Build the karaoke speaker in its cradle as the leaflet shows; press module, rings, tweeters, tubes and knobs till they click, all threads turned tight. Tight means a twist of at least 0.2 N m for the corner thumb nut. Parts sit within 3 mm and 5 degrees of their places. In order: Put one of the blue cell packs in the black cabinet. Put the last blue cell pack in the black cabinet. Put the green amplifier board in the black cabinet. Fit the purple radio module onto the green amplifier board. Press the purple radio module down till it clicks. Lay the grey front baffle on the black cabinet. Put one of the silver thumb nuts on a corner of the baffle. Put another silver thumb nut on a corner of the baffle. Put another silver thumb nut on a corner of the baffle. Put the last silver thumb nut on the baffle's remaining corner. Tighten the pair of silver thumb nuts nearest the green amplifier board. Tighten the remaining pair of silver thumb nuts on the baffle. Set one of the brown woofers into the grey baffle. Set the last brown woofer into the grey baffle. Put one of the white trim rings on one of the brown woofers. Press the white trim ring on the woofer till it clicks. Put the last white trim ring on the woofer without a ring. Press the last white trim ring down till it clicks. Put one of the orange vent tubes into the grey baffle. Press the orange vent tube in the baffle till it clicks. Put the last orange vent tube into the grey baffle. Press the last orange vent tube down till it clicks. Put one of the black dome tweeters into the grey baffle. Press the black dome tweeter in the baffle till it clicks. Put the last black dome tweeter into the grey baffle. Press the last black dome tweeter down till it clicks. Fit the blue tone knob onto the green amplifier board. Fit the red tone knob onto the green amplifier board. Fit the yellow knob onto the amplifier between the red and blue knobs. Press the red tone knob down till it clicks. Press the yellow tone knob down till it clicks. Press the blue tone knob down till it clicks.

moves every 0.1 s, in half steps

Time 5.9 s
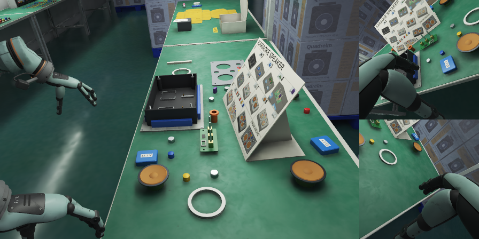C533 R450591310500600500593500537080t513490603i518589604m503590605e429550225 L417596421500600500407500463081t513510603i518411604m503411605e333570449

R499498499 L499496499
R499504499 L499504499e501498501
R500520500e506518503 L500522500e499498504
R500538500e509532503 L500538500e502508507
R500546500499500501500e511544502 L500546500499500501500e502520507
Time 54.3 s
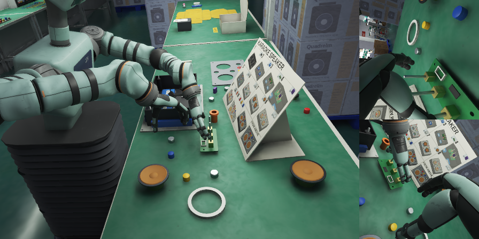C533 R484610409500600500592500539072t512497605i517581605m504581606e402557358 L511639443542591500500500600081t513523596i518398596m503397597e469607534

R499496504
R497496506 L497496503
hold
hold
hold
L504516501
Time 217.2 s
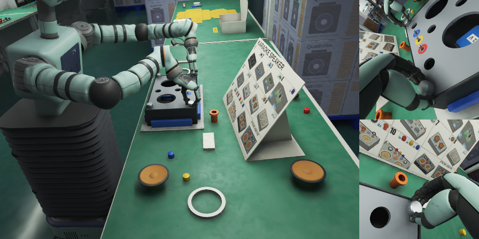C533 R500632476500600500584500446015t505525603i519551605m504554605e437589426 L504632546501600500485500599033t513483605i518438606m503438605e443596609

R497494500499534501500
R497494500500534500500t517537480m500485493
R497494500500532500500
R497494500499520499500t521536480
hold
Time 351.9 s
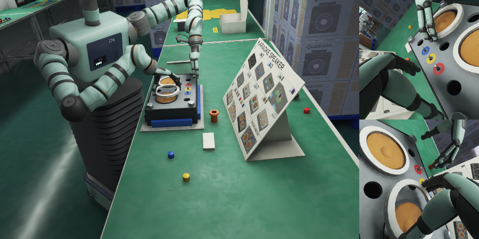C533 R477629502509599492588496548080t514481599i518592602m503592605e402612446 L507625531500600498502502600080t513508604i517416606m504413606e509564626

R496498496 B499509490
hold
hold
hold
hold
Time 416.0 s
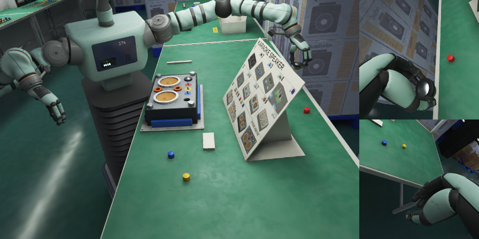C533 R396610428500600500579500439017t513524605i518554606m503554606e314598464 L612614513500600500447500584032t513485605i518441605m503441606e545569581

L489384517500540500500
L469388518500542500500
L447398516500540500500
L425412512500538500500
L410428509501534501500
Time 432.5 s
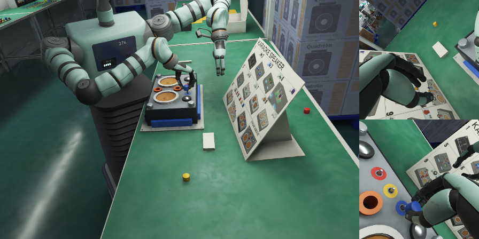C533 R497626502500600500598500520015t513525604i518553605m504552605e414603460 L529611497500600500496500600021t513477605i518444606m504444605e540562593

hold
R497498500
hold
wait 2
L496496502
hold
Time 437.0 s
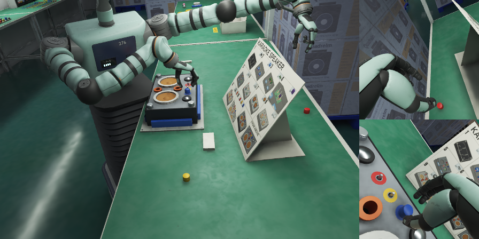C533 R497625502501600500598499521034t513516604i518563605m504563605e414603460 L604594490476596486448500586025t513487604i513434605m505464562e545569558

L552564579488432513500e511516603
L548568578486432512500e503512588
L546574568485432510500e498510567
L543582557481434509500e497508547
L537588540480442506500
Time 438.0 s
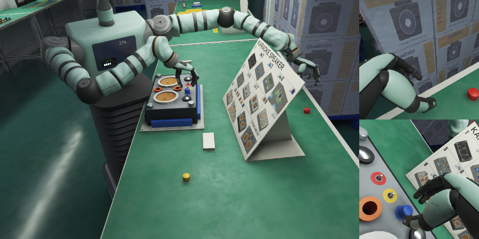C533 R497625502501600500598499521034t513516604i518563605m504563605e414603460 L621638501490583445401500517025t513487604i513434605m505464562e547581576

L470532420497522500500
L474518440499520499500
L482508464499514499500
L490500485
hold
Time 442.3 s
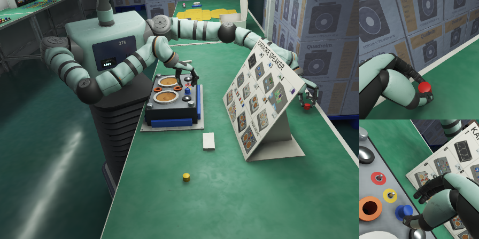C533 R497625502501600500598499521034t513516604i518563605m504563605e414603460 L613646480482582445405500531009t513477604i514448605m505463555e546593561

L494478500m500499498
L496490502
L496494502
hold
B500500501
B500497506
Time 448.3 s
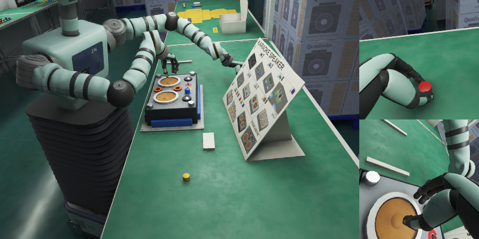C533 R480625535501600501562499578034t513516604i518563605m504563605e442603449 L569652557525584452411501455010t514478604i513447605m505462553e482586609

Lt500501500i500499500
Lt500501500
Lt500502500i500498500
Lt500502500i500498500
Lt500506500i500493500m500500501
Lt499508500i500490500m500501505
Lt499506500m500501506
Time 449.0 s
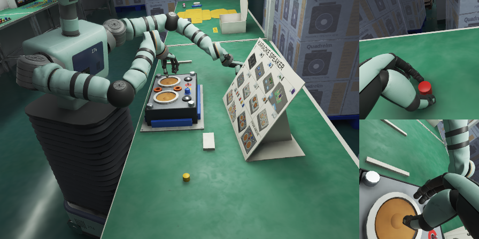C533 R480625535501600501562499578034t513516604i518563605m504563605e442603449 L569652557525584452411501455020t514484604i513439605m505463555e482586609

Lm500501506
Lm500500504
Lm500500503
L497494500t499500500
L497484500i499499500
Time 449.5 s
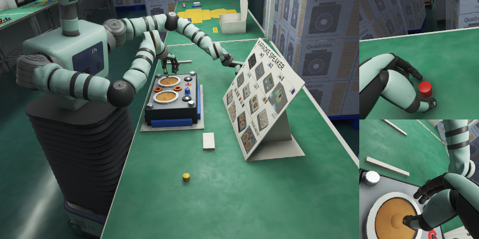C533 R480625535501600501562499578034t513516604i518563605m504563605e442603449 L569652557525584452411501455025t513487604i513435605m505464562e482586609

L496472499
L496468499e503482497
L497472500
L499482499
L497490497
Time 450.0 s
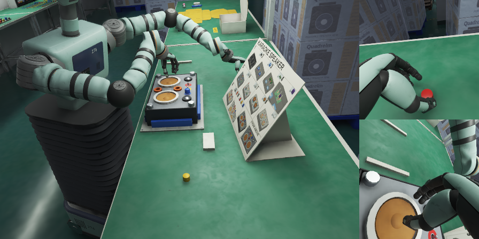C533 R480625535501600501562499578034t513516604i518563605m504563605e442603449 L569646557525584452411501455025t513487604i512434605m505464562e481582610

hold
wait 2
Lt500503501i501497501m500500504
Lt500510501i502489501m499498518
Lt500517501i504482500m498481536
Lt500519499i504481498m498453537
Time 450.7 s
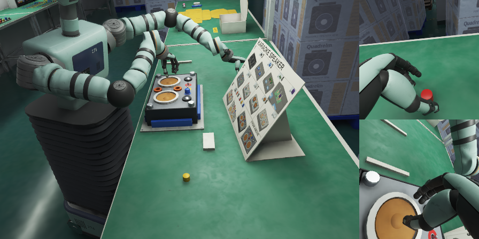C533 R480625535501600501562499578034t513516604i518563605m504563605e442603449 L569646557525584452411501455042t512497606i514423607m504461583e481582610

Lt500514498m499455523
Lm500469507
L497496500m500484500
Lm500492499
L497496500503500500500t500494501i501503501m500502499
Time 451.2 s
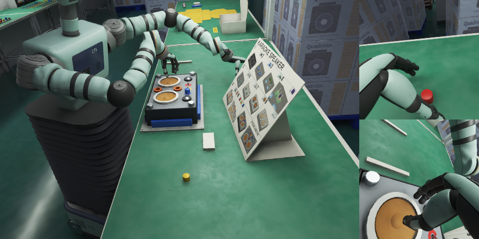C533 R480625535501600501562499578034t513516604i518563605m504563605e442603449 L569646557525584452411501455081t513510603i517411604m503411606e481582610

L494490500516502507500t500488501i501508501m500510499
L490484502532504516500t500485501i500512501m500511500
L486480503549506524500t500488500i500512500m500512500
L486478503558508526500t500495500i500511500m500511500
L487480502552508524500t500495500i500504500m500505500
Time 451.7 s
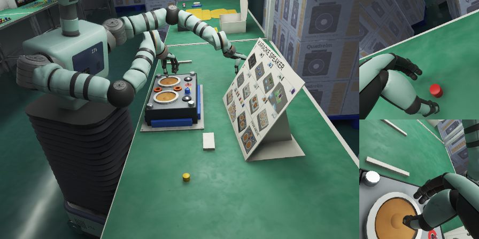C533 R480625535501600501562499578034t513516604i518563605m504563605e442603449 L566643559509598482409501459054t513494604i518427606m503427605e485577603

L490484502540506518500i500504500m500503500
L493490502522504509500t500494500i500501500m501500500
Lt500499500m500502500
Lt500498500i500501500
Lt500501500m500501500
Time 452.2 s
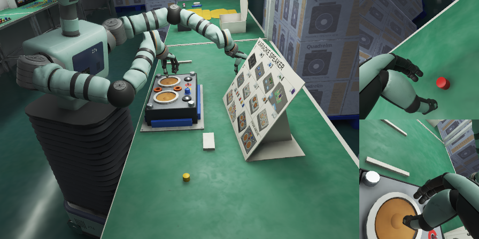C533 R480625535501600501562499578034t513516604i518563605m504563605e442603449 L565642560500600500407500462047t513490605i518430606m503431605e487576597

L498498496t500498500i500502500m500503500
L508512486t500496500i500504500m500505500
L518530475501500501500i500505500m500505500
L516540480t500496500i500505500m500505500
L508538488t500496500i500505500m500505500
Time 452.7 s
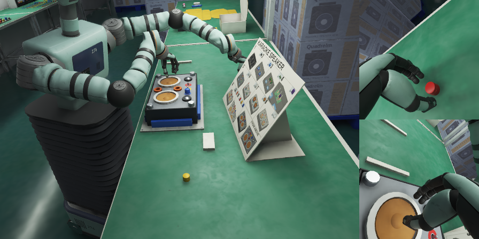C533 R480625535501600501562499578034t513516604i518563605m504563605e442603449 L568648557499600501407499462037t513486605i518435606m504436605e489581591

L500522494t500496500i500506500m500505500
Lt500496500i500506500m500505500
Lt500496500i500506500m500505500
Lt500495500i500506500m500505500
Lt500495500i500506500m500505500
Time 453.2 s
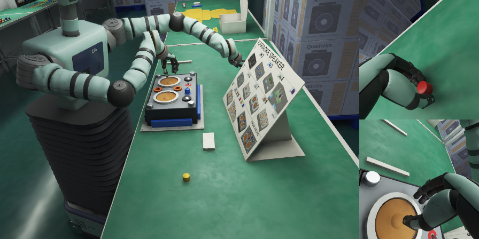C533 R480625535501600501562499578034t513516604i518563605m504563605e442603449 L569652556500600501407500462023t513480605i518444606m504444605e490583590

Lt500495500i500506500m500505500
Lt500495500i500507500m500505500
Lt500499500i500503500m500501500
Lt500494498i500504498m500501499
L497496500t501490497i500506497m500502498
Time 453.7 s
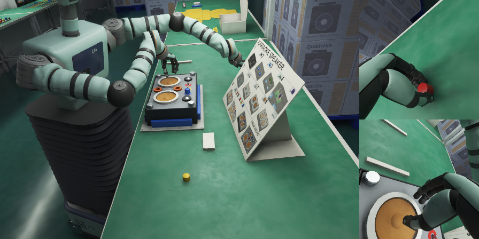C533 R480625535501600501562499578034t513516604i518563605m504563605e442603449 L569652556500600501407500462017t513478605i518449606m504448606e490583590

Lt501487496i500508497m500503498
hold
R494496495 L496492499m500504499
R480490481500502500500 L491472497
R463482463500506500500 L483452492500502500500e496472507
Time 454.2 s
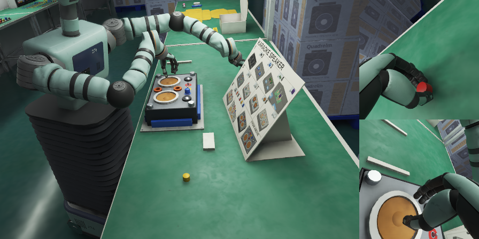C533 R478624533501600501563499578034t513516604i518563605m504563605e442602447 L569650556500600501407500462015t513476604i519449606m503448605e489581591

R446472444500508500500 L454450476500508500500e492464520
R431466427500510500500 L425454463500512500500e487464532
R422464419499512501500 L408458455500516500500e485464530
R422462419499512501500 L402458450499518501500
R424464421499510501500 L399460450500518503500
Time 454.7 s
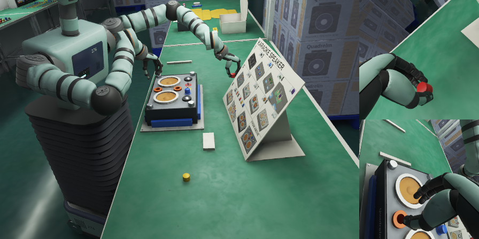C533 R461616514501600501570498571034t513516604i518563605m504563605e435596427 L549638546501600500403501474015t513476604i519449606m503448605e485570599

R428468425497510503500e459464426 L398462451500518503500
R441472440497508503500e464470442 L399460450500518503500
R457478458499506501500 L399460450500518503500
R477488478 L398464448500518503500
R493494493 L398468448501518501500
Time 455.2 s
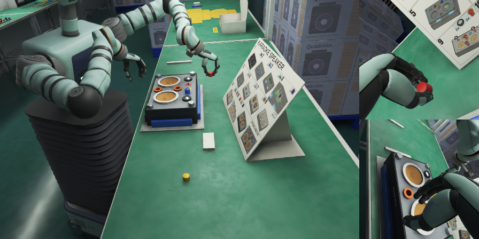C533 R447610500501600500575499567034t513516604i518563605m504563605e426588413 L522628532500600500400500491015t513476604i519449606m503448605e483563601

L399476450501518501500
L405486452500516503500
L422494460500514503500e509486464
L444500472499510501500e506488467
L470502485e505496486
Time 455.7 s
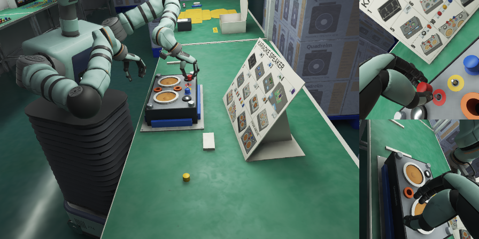C533 R447610499500600500575500567034t513516604i518563605m504563605e427588413 L500625521500600501400500505015t513476604i519449606m503448605e485558593

hold
hold
hold
hold
hold
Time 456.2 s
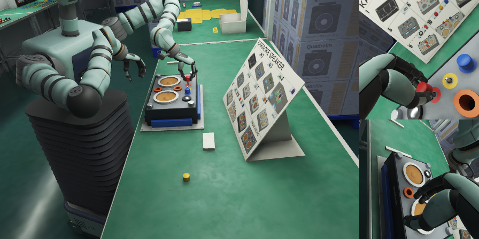C533 R447610499500600500574500567034t513516604i518563605m504563605e426588413 L499626520499600500400499505015t513476604i519449606m503448605e485558593

L496502502503500494500
L494506503504500490500
L494508503
L496510502501500499500
L497512500
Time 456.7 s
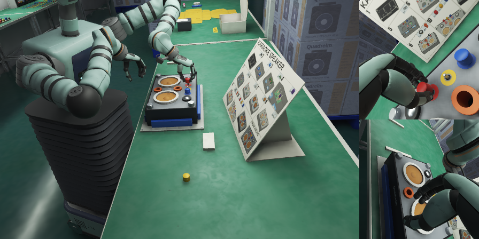C533 R447610499500600500574500567034t513516604i518563605m504563605e426588413 L499629521504600502400503505015t513476604i519449606m503448605e486559591

L499512499i498509497
L499506499
L497500500
hold
hold
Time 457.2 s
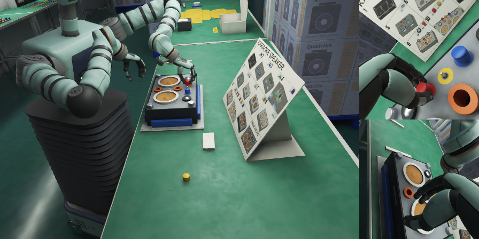C533 R447610499500600500575500567034t513516604i518563605m504563605e426588413 L499630521503600502400503505015t513476604i517449605m503448605e486561590

R506504479500504500500t500497500i500502500m500503500 Lt501492498i500506498
R518512451500508500500t500493500i500506500m500507500 Lt500497500i500502500m500501500
R528520423500512500500t500494500m500506500 Lt500501500i500499500m500499500
R535526404500516500500e426544447 Lt500501500i500499500m500498500
R539528397500518500500e423546453 Lt500502500i500498500m500498500
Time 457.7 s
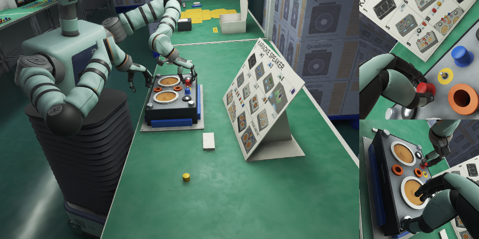C533 R455616481500600501581500558046t513510605i518568605m504569605e414595403 L499630521503600502400503505019t513478605i517447606m503447605e486561590

R542528394499518499500e425538460 Lt500502500i500498500m500497500
R543530392499518499500e430530470 Lt500505500i500493500m500493500
R543530392499518499500e438526478 Lt500506500i500491500m500492500
R542530394499518499500e447526486 Lt500504500
R543530395497520500500 L499496501
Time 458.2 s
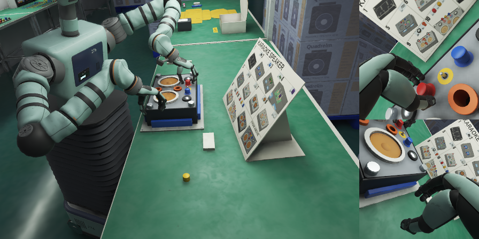C533 R467625451500600501590500544046t513510605i518568605m504569605e395604394 L499630521504600502400503505033t513484605i517438606m503438605e486561590

R544530394497520500500 L499486501
R544528394499518499500 L499476501
R542528394499518499500 L497472500
R542530394499518499500 L497474500
R544530394499518499500 L499484501
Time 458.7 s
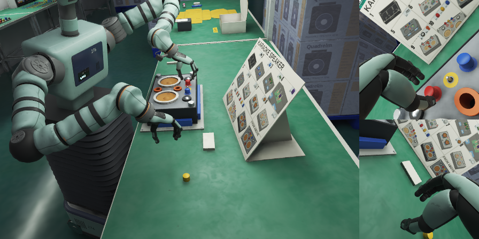C533 R480634421500600501596500528046t513510605i518568605m504569605e389607393 L498625521504600502400503505034t513484605i517437606m503438605e485558591

R546528395499518499500
R543528398499518499500
R539526405499518499500
R531520425499514499500
R524512448499510499500
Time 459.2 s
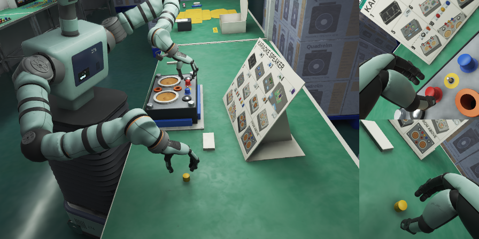C533 R490642396499600501599500514046t513510605i518568605m504569605e395609396 L499625521504600502400503505034t513484605i517437606m503438605e485557591

R513504474
hold
hold
hold
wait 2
R500496503
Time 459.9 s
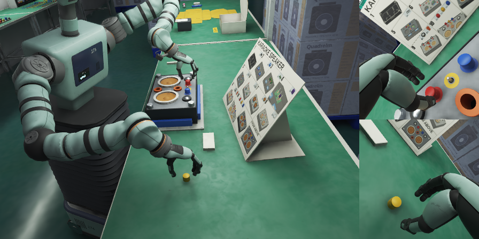C533 R491642394500600500599500512046t513510605i518568605m504569605e396609397 L499625521504600502400503505034t513484605i517437606m503438605e485557591

L500498503
R499494504
hold
R499496501
hold
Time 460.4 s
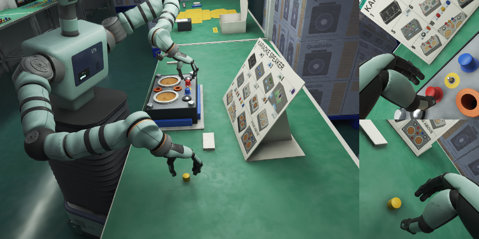C533 R492642394500600500599500512046t513510605i518568605m504569605e397609397 L499625521503600502400503505034t513484605i517437606m503438605e485558592

R500506511t500506500i500495500m500495500
R501522528
R501536531t500506500i500495500m500495500
R501542523t500505500i500495500m500495500
R499532513t500504500i500495500m500495500
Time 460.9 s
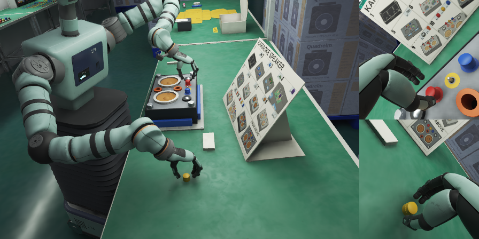C533 R492651400500600500599500512032t513517605i518561605m504562605e396613399 L499625521503600502400503505034t513484605i517437606m503438605e485558592

R499512504t500504500i500495500m500495500
Rt500504500i500494500m500495500
Rt500504500i500494500m500495500
Rt500505500i500494500m500495500
Rt500505500i500494500m500495500
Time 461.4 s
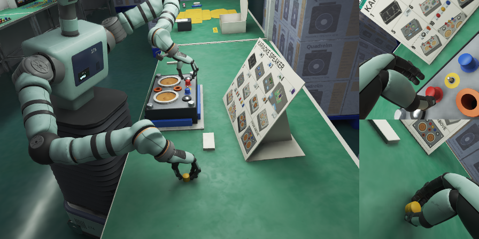C533 R492652400500600500599500512019t513523605i518553606m504554605e396614399 L499625521504600502400503505034t513484605i517437606m503438605e485557592

Rt500502500m500495500
Rt500499500i500499500m500495500
Rt500505499i499496499m500499500
Rt501510498i499494498m500500499
Rt501512497m500500499
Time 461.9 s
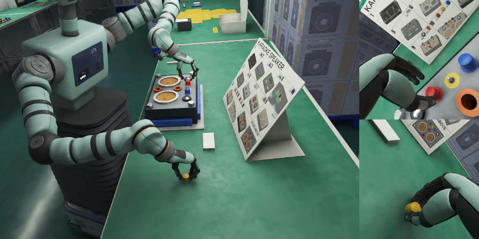C533 R492652400500600500599500512016t513523605i518551606m504552606e396614399 L499625521504600502400503505034t513484605i517437606m503438605e485558592

Ri500494498m500498499
Rt501509498
R499484504i500493498m500497499 L502488513500508500500
R497460509t500509498 L507474531500524500500
R500440530497500500500i499493498 L513462553499540501500
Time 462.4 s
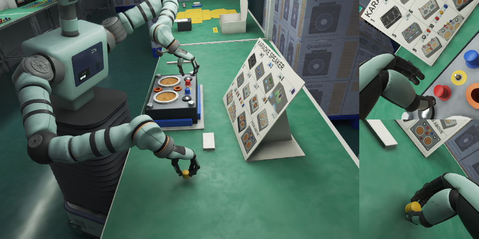C533 R492647401500600500599500512016t512524605i518552606m503552606e396613398 L500621525503600502402503518034t513484605i517437606m503438605e482558598

R502428562t501510497 L518454574499556504500
R504428586500498500500t501511497i499492497e524482503 L523452587500566506500
R503430596t501512497m500496498e533482509 L524460588500568506500
R503434599 L522470576500562503500
R505436600501498501500 L516474556500548500500
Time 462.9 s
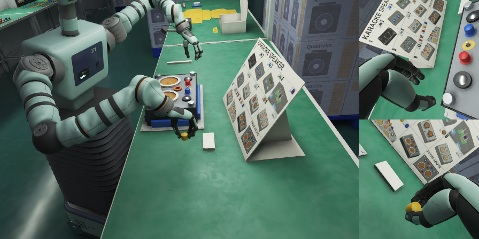C533 R494628426500600499599500513015t512524605i518551605m503552605e402606399 L506611547500600501427500568034t513484605i517437606m503438605e459559628

R506442602501496501500m500497499 L510482534500530500500
R506450604 L503492514
R505458609501496499500
R504464613
R503472615501498501500
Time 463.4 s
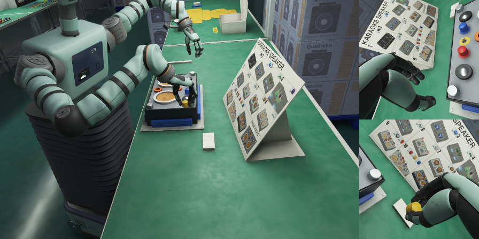C533 R496617456500600499599500516015t512524605i518551605m503552605e417598406 L507610550500600501433499575034t513484605i517437606m503438605e455559631

R504480616501498501500e561488554
R504490616500496500500e560494562
R504496616e556494566
R504504616501498499500
R504512616
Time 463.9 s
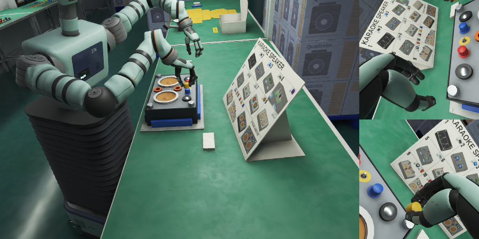C533 R497616489500600499598500518015t512524605i518551605m503552605e433595424 L507610550500600501433499575034t513484605i517437606m503438605e455559631

R504520610501496499500
R502532603
R502536586
R502534559
R500524533501498499500
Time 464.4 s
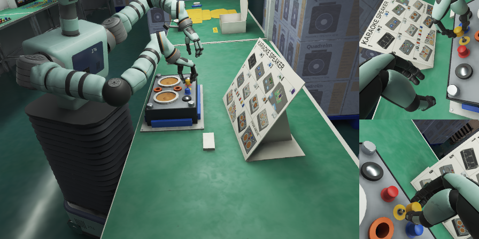C533 R499625512500600499598500519015t512524605i518551605m503552605e441598442 L507610550500600501433499575034t513484605i517437606m503438605e456559631

R498510511
hold
hold
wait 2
R496496499
R496496496 L497496497
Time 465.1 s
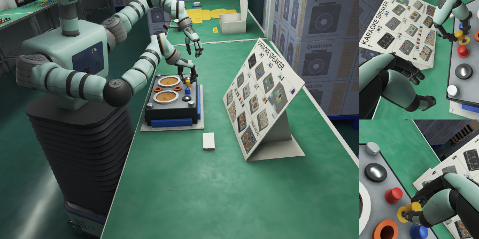C533 R499626513500600500598500520015t512524605i518551605m503552605e441599443 L507610550500600501433499575034t513484605i517437606m503438605e455559631

R496498496
hold
hold
hold
R496498499499500501500
R496500499
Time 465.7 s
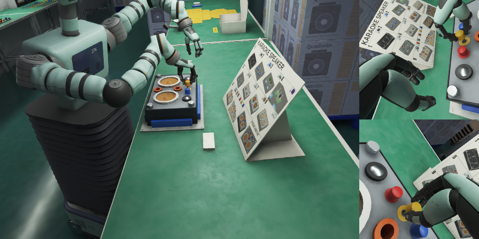C533 R498627512500600499598500520015t512524605i518551605m503552605e441599443 L507610550500600501433499575034t513484605i517437606m503438605e456559631

R496504499
R497508497
R497512497
R497512500
R497506500
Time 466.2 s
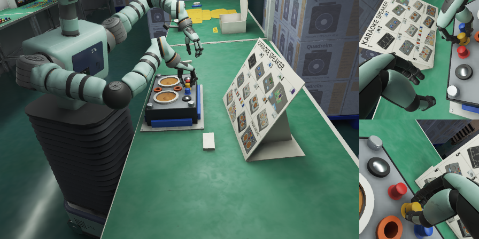C533 R498630512500600499598501520015t512524605i518551605m503552605e441601443 L507610550500600501433499575034t513484605i517437606m503438605e456559631

hold
hold
Rt501509498i500495499m501498499
Rt500503500i500498500m500499500
Rt500499500i500501500m500501500
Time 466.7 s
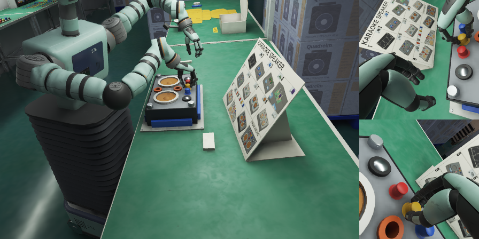C533 R498630512499600499598501520015t512524605i518552606m503552605e441601443 L507610550500600501433499575034t513484605i517437606m503438605e456559631

Rt500499500
Rt500498500i500502500m500502500
Rt500498500i500502500m500503500
Rt500495500i500507500m500506500
Rt500494500i500509500m500508500
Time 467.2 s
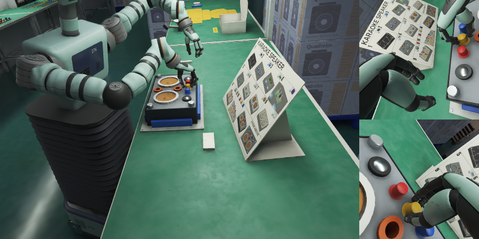C533 R498630512499600499598501520023t512520605i518555606m503556605e441601443 L507610550500600501433499575034t513484605i517437606m503438605e456559631

hold
hold
Rt501500500
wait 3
R497494500
R497476500
